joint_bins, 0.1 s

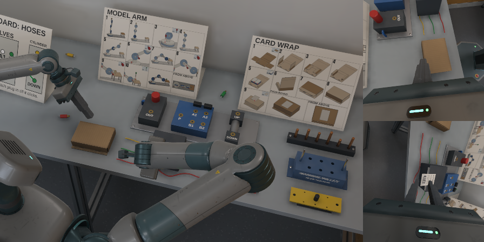R joints 120 40 -126 142 -125 63 10, 528 -160 112, 52 12 -84, 82 17 54, 32. L joints 79 51 -79 103 -79 69 -27, 613 180 75, 5 -50 -86, -97 -22 7, 0. Torso joints 613. Base. Camera -330 -611 1488, 59 26 -77, 44 -90 4

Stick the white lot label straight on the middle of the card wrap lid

119 129 131 127 117 133 130 63 128 128 128 128 128 128 128 0 128 128 128 128
